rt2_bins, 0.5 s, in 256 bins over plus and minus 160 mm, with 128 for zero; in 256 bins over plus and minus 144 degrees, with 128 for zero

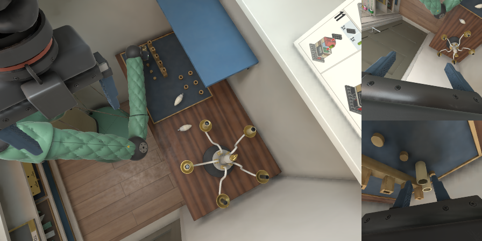R 466 321 86, 11 48 -87, -97 23 0, 44. L 464 -316 932, -6 -28 -96, 83 51 -20, 110. Base. Camera 601 -400 1215, 5 24 -97, 99 -11 2

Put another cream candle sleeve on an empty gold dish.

0 131 144 99 128 128 128 154 128 129 128 128 128 128 0 128 128 128
